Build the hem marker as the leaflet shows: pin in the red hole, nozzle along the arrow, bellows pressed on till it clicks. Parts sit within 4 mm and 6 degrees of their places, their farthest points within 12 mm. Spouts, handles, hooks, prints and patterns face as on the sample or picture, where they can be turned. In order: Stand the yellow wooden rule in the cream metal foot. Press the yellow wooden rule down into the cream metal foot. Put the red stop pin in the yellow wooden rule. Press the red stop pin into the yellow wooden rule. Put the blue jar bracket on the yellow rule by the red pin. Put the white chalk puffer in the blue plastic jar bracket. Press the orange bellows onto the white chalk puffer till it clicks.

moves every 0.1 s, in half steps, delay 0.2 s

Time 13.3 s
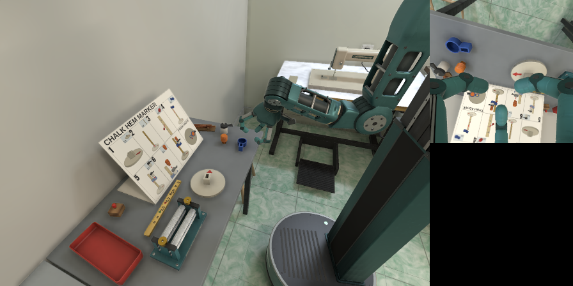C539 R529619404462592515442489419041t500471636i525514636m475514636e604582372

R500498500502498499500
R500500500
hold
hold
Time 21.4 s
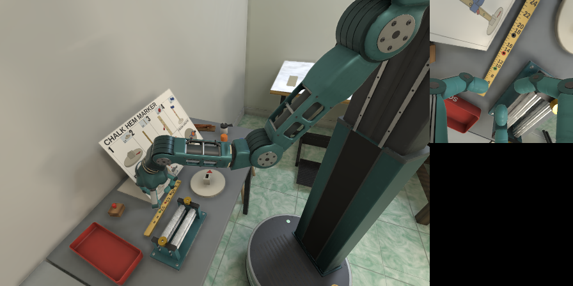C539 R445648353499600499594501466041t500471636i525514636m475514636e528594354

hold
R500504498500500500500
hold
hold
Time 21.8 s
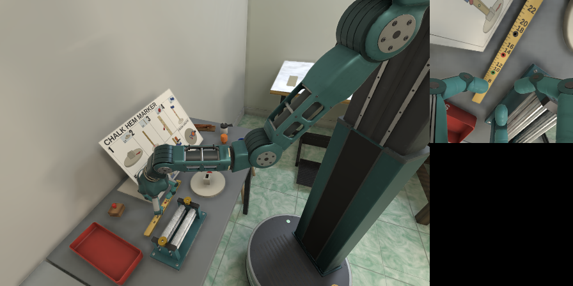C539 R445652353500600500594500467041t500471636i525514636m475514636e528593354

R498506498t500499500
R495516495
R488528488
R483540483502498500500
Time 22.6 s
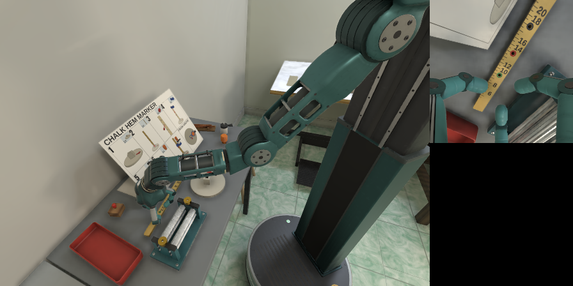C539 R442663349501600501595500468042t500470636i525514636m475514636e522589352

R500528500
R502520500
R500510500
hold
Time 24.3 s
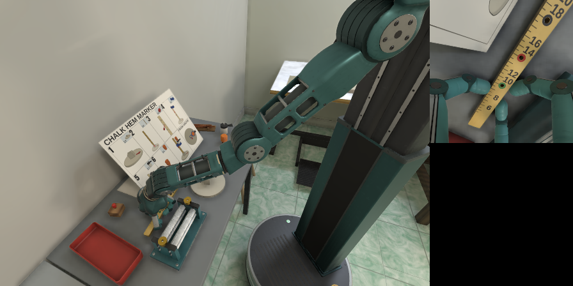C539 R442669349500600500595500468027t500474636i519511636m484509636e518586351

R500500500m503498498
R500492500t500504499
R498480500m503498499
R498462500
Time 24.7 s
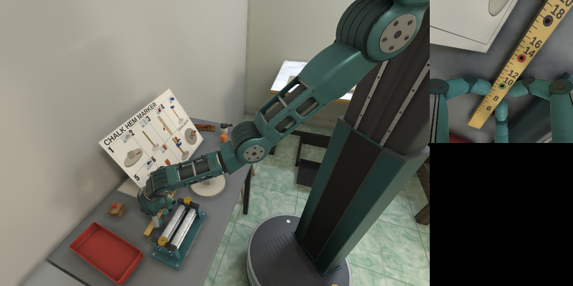C539 R442669349500600501595500468025t500475636i516509636m484509635e519586351

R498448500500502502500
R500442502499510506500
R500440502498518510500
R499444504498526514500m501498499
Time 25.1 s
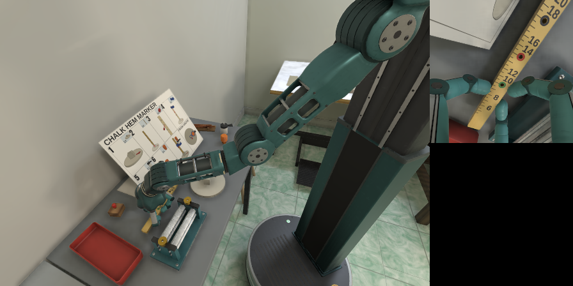C539 R441661349499600500594501466024t500475637i515509635m485509636e523590351

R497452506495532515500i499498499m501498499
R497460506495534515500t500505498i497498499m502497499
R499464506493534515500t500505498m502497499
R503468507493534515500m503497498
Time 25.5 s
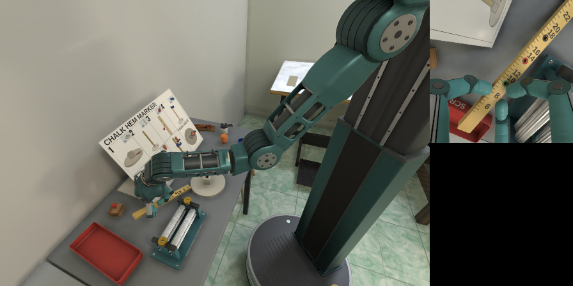C539 R441650350489599499585509449021t500477636i514508635m485509636e528593351

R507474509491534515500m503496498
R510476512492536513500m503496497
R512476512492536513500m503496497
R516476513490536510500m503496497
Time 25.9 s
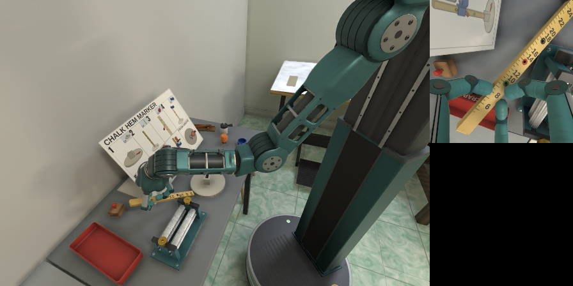C539 R441644352477597497569514429020t500477637i512507634m484509637e532596351

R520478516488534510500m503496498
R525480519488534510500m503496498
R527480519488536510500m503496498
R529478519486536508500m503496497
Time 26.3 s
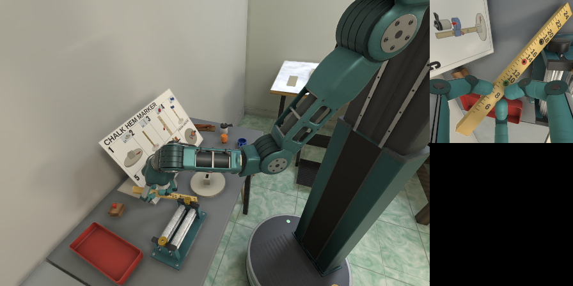C539 R444639355469595497547513413020t500478637i512507634m484509637e536598352

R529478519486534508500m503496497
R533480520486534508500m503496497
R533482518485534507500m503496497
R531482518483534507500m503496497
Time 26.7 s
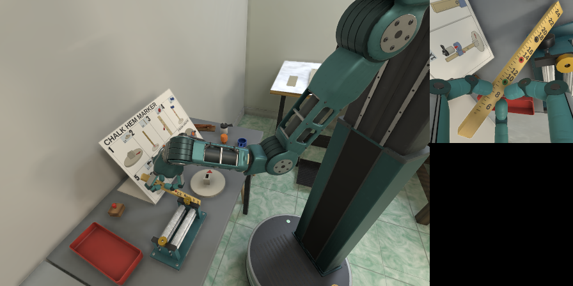C539 R450634359462592497523506403020t500477637i512507634m485509637e540601353

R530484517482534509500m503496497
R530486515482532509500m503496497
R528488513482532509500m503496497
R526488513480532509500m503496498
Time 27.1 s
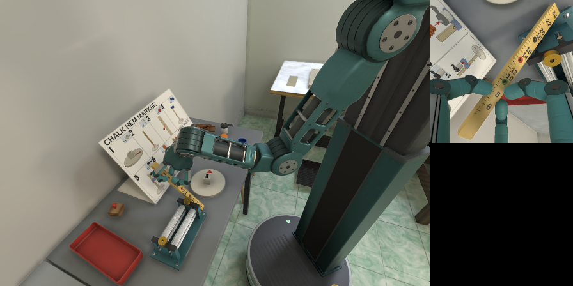C539 R457631362455589496499495400020t500477637i512507634m485509636e544603355

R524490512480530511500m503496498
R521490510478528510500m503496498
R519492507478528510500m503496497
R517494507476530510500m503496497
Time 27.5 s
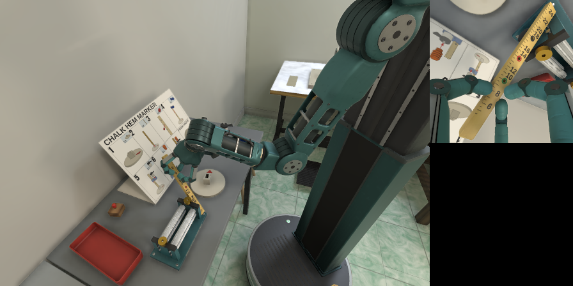C539 R462628365447585495478480405020t500477637i512507634m484509637e549604356

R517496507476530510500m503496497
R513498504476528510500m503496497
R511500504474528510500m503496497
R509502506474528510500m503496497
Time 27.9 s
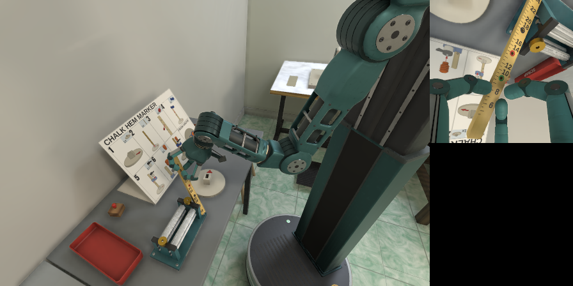C539 R465627366439579493461463416021t500476637i512507634m484509637e552605358

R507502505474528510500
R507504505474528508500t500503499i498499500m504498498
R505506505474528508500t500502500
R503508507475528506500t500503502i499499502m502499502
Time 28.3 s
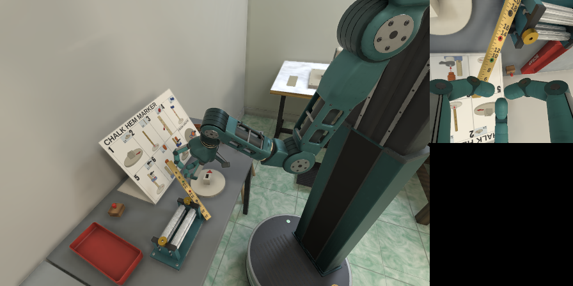C539 R467627367432573492449445434014t500481634i512507634m488507634e555606359

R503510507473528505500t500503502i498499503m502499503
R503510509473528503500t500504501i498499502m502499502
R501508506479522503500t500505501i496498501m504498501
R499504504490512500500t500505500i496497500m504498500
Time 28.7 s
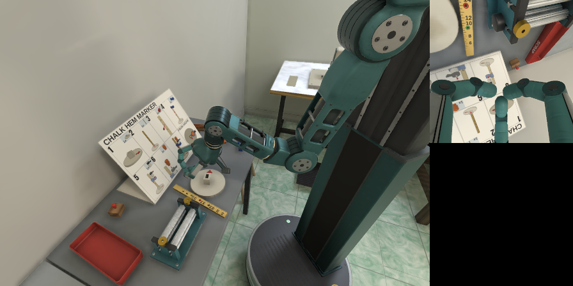C539 R468629369428569493440432457008t500485636i510506636m491505636e558607360

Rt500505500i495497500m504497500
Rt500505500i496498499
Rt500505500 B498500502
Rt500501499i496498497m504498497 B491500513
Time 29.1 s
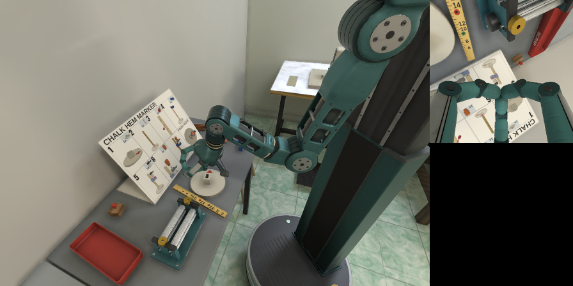C539 R468629369427568494437430467001t500491637i507504638m493504638e558607361

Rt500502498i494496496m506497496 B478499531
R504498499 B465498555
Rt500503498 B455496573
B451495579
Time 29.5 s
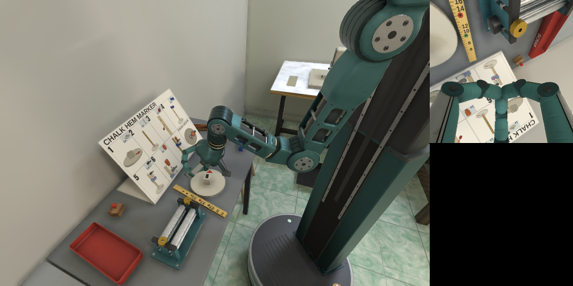C539 R472630367428568492438430464000t500492637i507504639m493504639e565607362

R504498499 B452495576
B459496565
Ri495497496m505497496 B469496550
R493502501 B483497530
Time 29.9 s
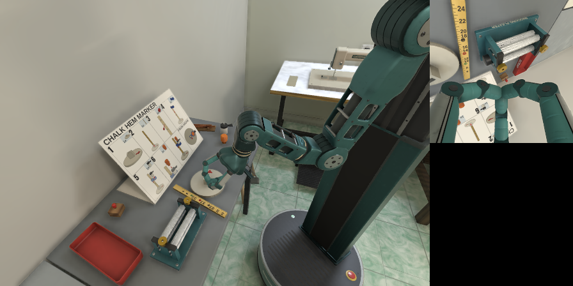C539 R493629351430568478447429453000t500492637i506504638m494504638e584607363

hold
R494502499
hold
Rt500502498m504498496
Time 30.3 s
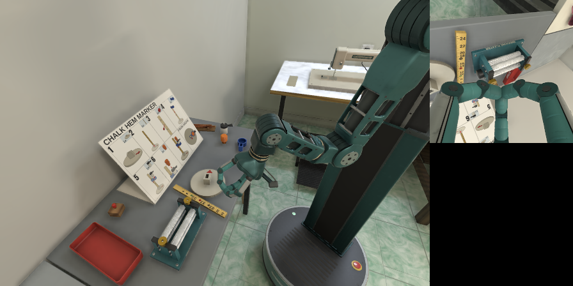C539 R500629346432568472450430449000t500492637i506504638m494504638e588607364

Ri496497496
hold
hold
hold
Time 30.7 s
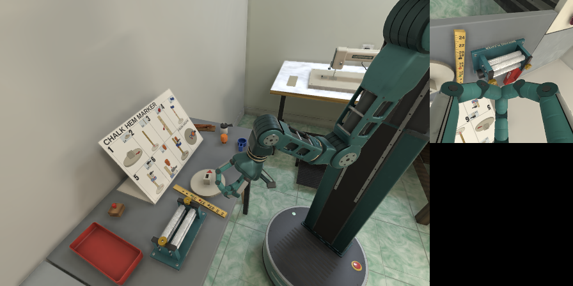C539 R499629346432568473450430450000t500492636i506504638m493504637e588607364

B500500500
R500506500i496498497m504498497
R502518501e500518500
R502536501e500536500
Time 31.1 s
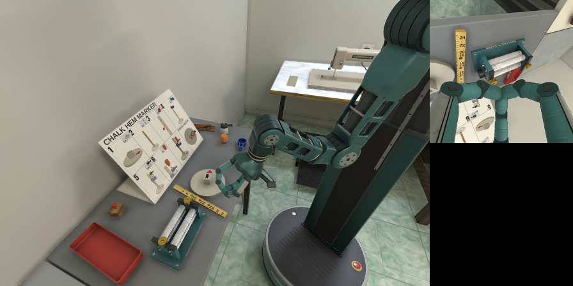C539 R499629346432568473450430450000t500492636i506504638m493504637e588607364

R500550500e502546501
R498552499e502544501
R500548500i497498497m503498497e502544501
R500540500e500544500
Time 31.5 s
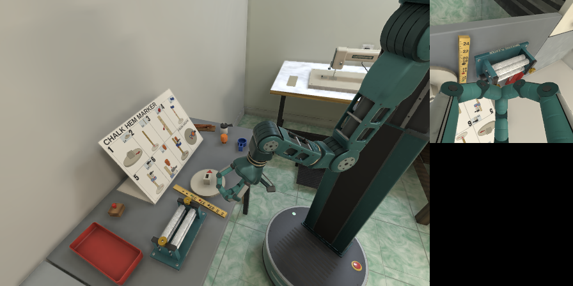C539 R499638346432568473450430450000t500492636i506504638m493504637e589615364

R500528500e494542499
hold
hold
hold
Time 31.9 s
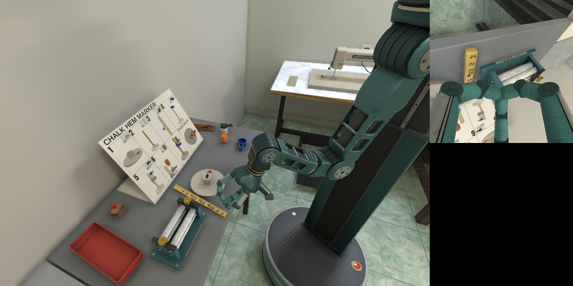C539 R499645346432568473450430450000t500492636i507504637m493504637e588623364

hold
hold
R500504500503498499500t500501499i498499497m502499497
R499506502507496499500t500494501i505503499m495503499
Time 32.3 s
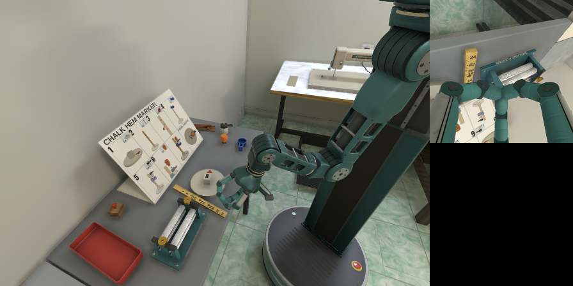C539 R499645346432568473450430450000t500492636i507504637m493504637e588622364

R496508503513492497500t500485501i516509500m484509500
R496512503517488497500t500481501i519511500m481511500
R496514503522484496500t500485500i516509500m484509500
R496516504528480494500i508505500m492505500
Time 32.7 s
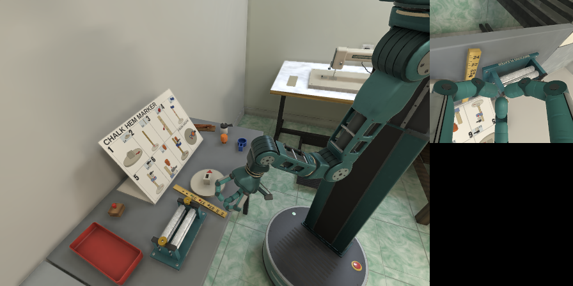C539 R499647347434571475452435442028t500478637i519511637m481511636e587622363

R496514504529478492500
R497514505530476490500
R497510505528476489500i499500500m501500500
R497510505525474490500
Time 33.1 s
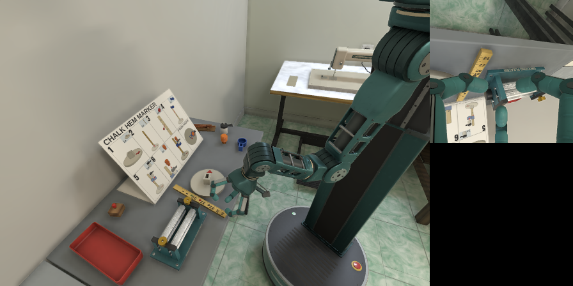C539 R498650348442579480459451423045t500470637i527516637m473516636e584621361

R499510506525474490500
R499510506526474488500
R500510504524472488500
R500510504521472488500
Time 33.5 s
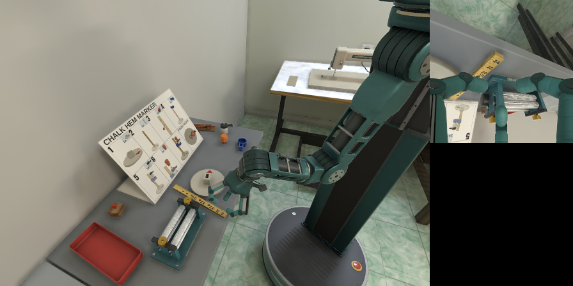C539 R498652349452586485472469409044t500470637i526515636m474515636e581620360

R500510504520472487500
R498512504520470487500
R497514505519470485500
R497512505517470484500
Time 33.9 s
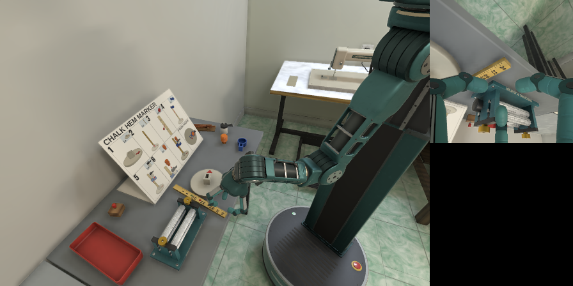C539 R499655350463592490490485402044t500470637i526515636m474515636e578619358

R495512506514470485500
R494512508514470485500
R492512507513470482500
R490512506512470481500
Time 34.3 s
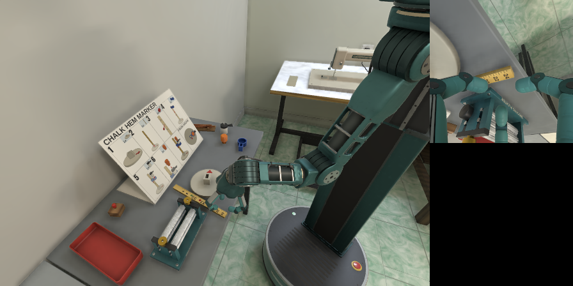C539 R498658352476597494511496401044t500470637i526515636m474515636e575618357

R490514506510470480500
R490512506510472480500
R493510505507476481500
R494506504505480485500
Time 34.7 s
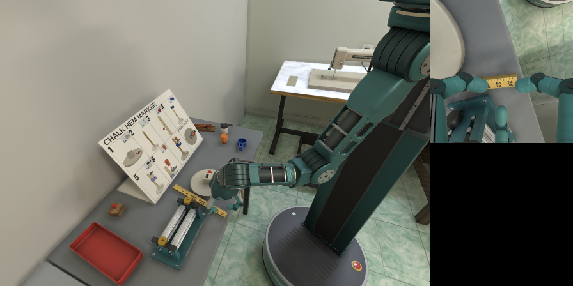C539 R497660353491600498532501405044t500470637i526515636m474515636e570615356

R496506503503486490500
R497504501501492494500
R500502500500496496500
R500500500
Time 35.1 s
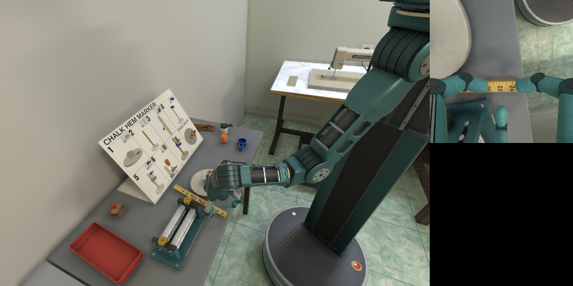C539 R496662354499600500542500409044t500470637i526515636m474515636e566613356

hold
hold
R500506500
R501516498502498501500
R501526498
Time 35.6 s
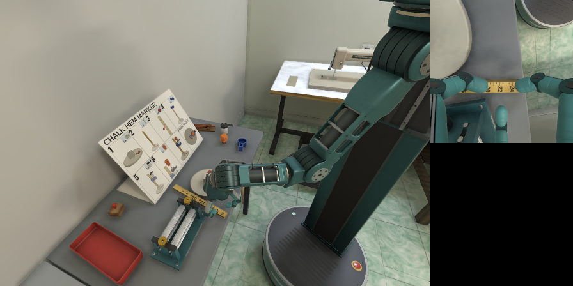C539 R496662354500600500543500410044t500470637i526515636m474515636e566613356

R501532498499498502500
R502530501
R502522501
R500510500
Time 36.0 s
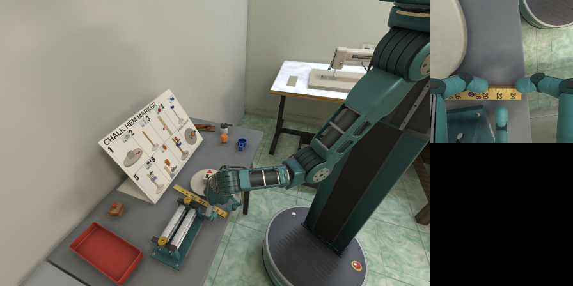C539 R496668354500600500544500410044t500470637i526515636m474515636e567614356

hold
hold
Rt500505500i496497500m504498501
R500502500
Rt500505500i496498500m504498500
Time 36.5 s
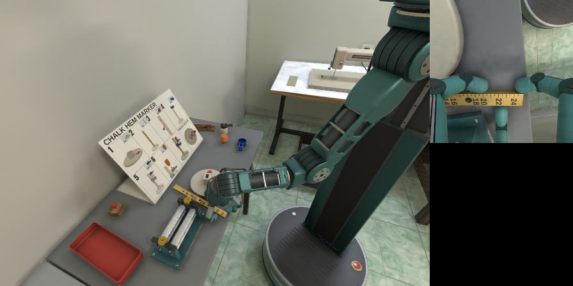C539 R496669354500600500544500410042t500472637i525515636m474515636e567614356

Rt500503500i496498500m505497500
Rt500503500i496498500
Ri496498500m504497500
Rt500503500i500500501m500500499
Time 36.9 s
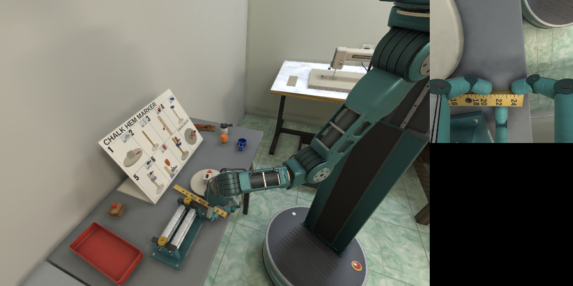C539 R496669354499600500544500410031t500477637i520512636m479512637e567614356

Rt500504500i501500500
R500502500t500504500
Rt500499500i499500500
Rt500500499i496498498m505497498
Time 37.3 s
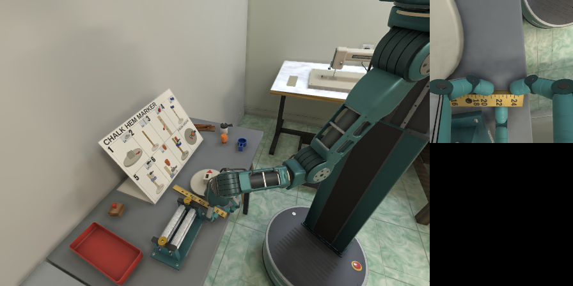C539 R496669354499600500544500410029t500480637i520511636m478512636e567614356

Rt500501498i494497497m506497497
R504500497
R509498491i496498499m505497498
R520496483i497498498
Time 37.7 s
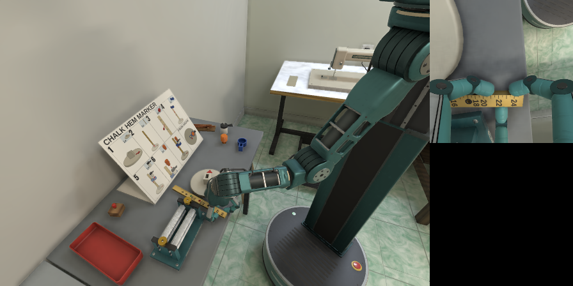C539 R496669354500600500544500410026t500480636i517510635m479512636e568614356

R529496474
R536498469
R539500466
R539500466
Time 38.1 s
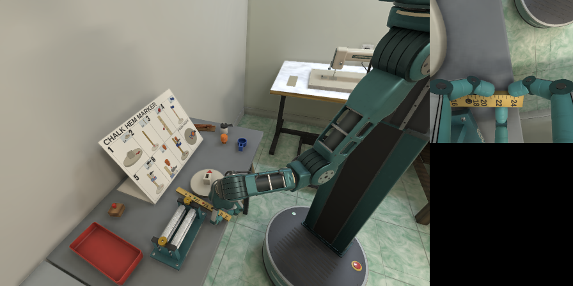C539 R502669349499600500544500410026t500480635i517510635m479512636e572616355

R538502468
R532502471
R524504479
R513502487i499499499m504498498
